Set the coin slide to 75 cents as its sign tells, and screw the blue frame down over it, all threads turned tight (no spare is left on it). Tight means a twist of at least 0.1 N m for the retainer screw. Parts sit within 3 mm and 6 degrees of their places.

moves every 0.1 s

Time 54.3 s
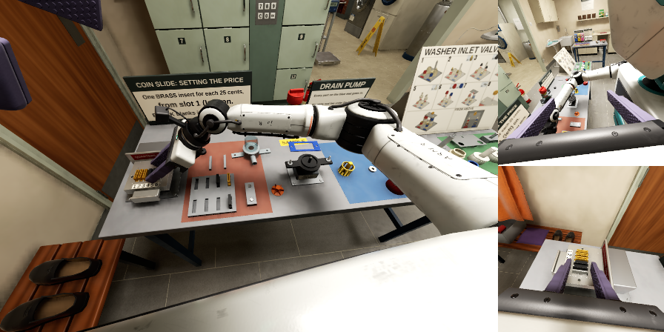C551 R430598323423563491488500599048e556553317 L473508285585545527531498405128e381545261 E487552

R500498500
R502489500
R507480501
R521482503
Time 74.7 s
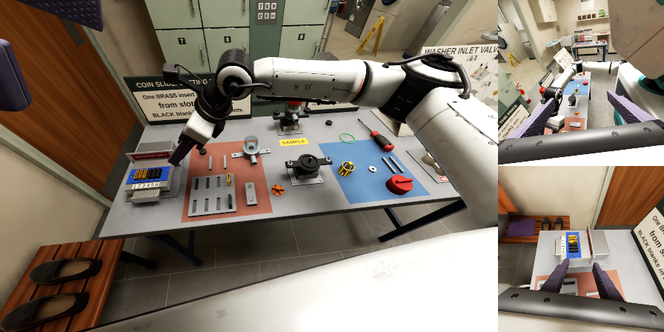C551 R454583330436577508512500599058e569536319 L473509285585545527531497405128e381545261 E487552

R552495512500511499500e549490490
R552495512500511499500
R552495512499511499500
R552494512499511499500
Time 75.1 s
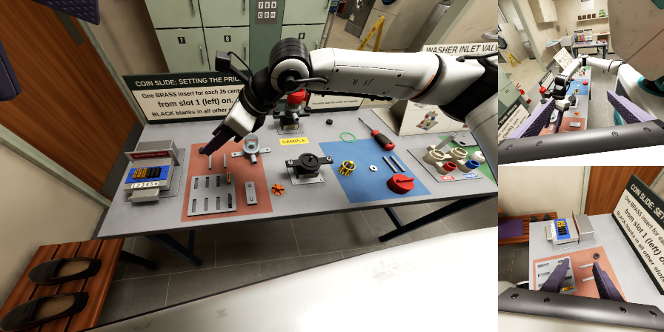C551 R477580335439577518529500596058e590532313 L473507285585545527531497405128e381544262 E487552

R552496512500511499500
R552497512500511499500
R552498512499511499500e540498473
R552498512499511499500e537498471 L502506502499500502460
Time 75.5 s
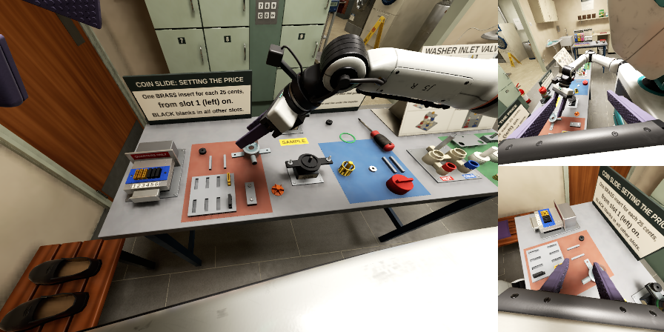C551 R500579340443577528544500590058e608533302 L473509285585545527531497405128e381545261 E487552

R553499512500511499500e534501469 L507518504498501506460
R553501512500511499500e530502468 L512531508497502511460
R553501512499511499500 L515542511497503515460
R553500511499511499500 L517548512496503517460
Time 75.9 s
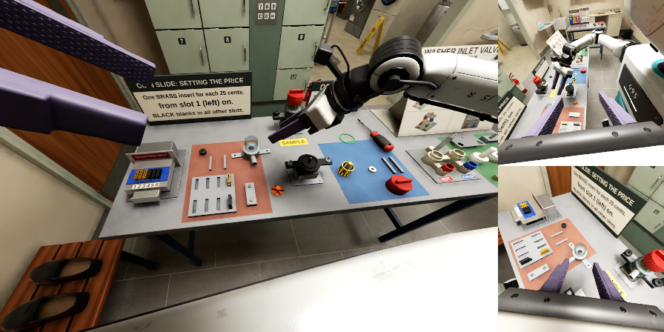C551 R523580345449578536559500581058e622534288 L478524289577560521528498404088e384545265 E487552

R553500511500512499500 L518550513495503518460
R553500511500512499500 L518550514496503519460
R553501512499511500500 L517549513496503518460
R553501512499511500500 L514544511497503516478
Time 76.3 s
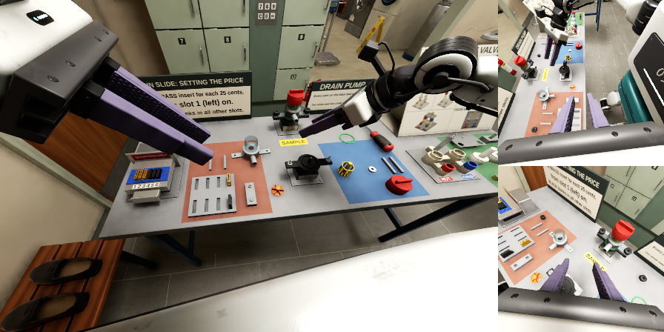C551 R546580350456578544572501570058e631535273 L486546294558580513523498403027e392543274 E487552

R553501512500511499500 L511536510498502514500
R553502511500512499500 L511533509498502513500
R553504511500512499500 L513536510497502514500e520495515
R554505511499511499500 L515542512497503515500e523489515
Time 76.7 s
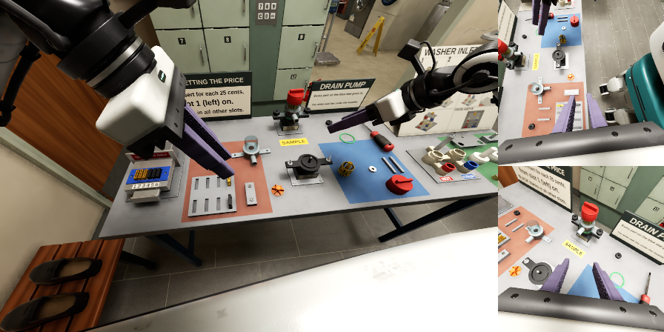C551 R569580355466579551583500556058e635535261 L491561299541591507520499402027e401541281 E487552

R554505511499511500500 L515545513498503517500
R553505511500512500500e504501483 L516547513498503518500
R553506511500512499500e503503486 L517548514498504519500e539490516
R554506511500512499500e502502490 L516547514498504518500e539489513
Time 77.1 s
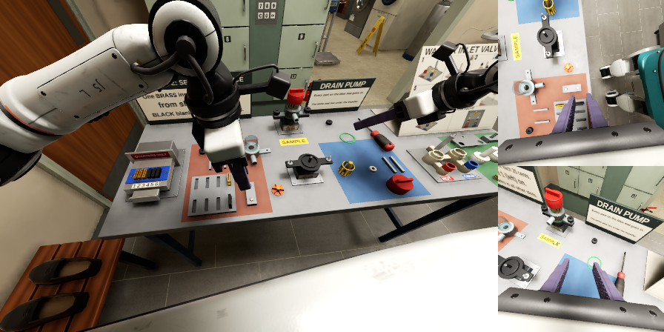C551 R593582360475579555591500541058e637535253 L498582305514599502514500401027e416538288 E487552

R554505511500511500500e501501492 L514547513499503516500e540498511
R553506510500511500500e501501495 L510546509499502512500
R553506510499512499500 L505541505
R551506510499512499500 L502532501
